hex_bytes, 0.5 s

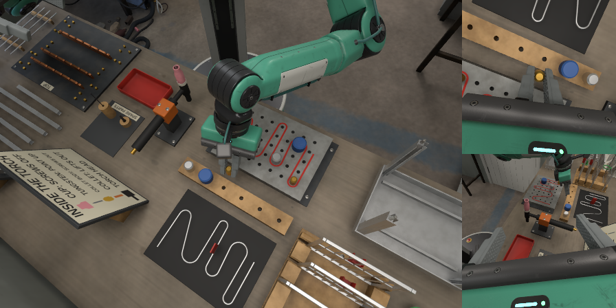R -389 324 436, 86 46 -22, -12 -22 -97, 110. L -53 551 198, -13 92 -37, -95 0 32, 15. Camera 1454, -8 92 39, 100 9 0

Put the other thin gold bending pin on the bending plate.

8047FD8017FF80080000034E5885CE8907F86DCFFF
